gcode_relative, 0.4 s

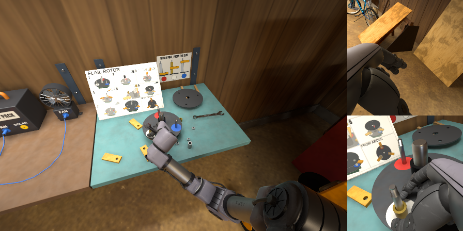R 550 -415 81, 68 10 -73, 7 -99 -8, 19, tips 15 23 125, 22 69 125, 5 44 71, -11 41 63, -27 39 56. L 538 459 345, 71 41 -57, 50 -87 0, 96, tips 15 12 123, 26 -105 124, 5 -106 125, -16 -106 122, -40 -102 103. Base. Head -58 45. Camera 203 -69 677, 37 -60 -71, -85 -53 0

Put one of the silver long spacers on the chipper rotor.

T1 G91 G1 X-7.7 Y-1.8 Z9.9 A0.0 B0.0 C0.0 S19.4
T1 M100 (middle) 0.0 -0.5 1.2
T1 M100 (ring) 0.1 -0.5 1.2
T1 M100 (little) 0.0 -0.7 0.9
